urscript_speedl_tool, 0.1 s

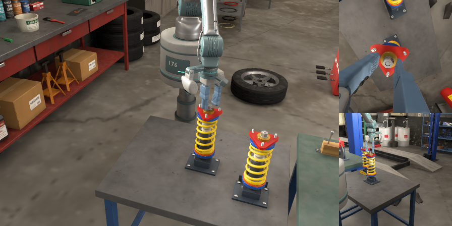R 165 653 1119, 0 100 0, -85 1 -52, 40. Base. Camera 972, 2 53 85, 100 -3 0

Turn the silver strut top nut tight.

speedl(in_tool([0.038, -0.004, 0.003, 0.01, -0.01, -2.03]), a=5)
rq_move(142)
set_base([0.000, 0.000, 0.00])
